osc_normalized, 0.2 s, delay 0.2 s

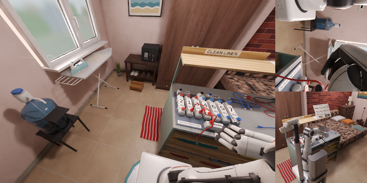R 333 -222 1042, 80 18 -57, -22 97 0, 16, tips 24 40 155, 24 93 157, 9 61 106, -14 57 94, -31 56 84. Base. Head 14 43. Camera 20 175 1541, 71 17 -69, 23 -97 0

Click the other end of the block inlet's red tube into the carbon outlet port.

[-0.059, -0.183, -0.229, 0.006, -0.010, -0.101, 0.77, 0.000, 0.000, 0.000, 0.000, 0.000, 0.000, 0.000, 0.000, 0.000, 0.000, 0.000, 0.000, 0.000, 0.000, 0.000, 0.000, 0.000, 0.000, 0.000, 0.000]
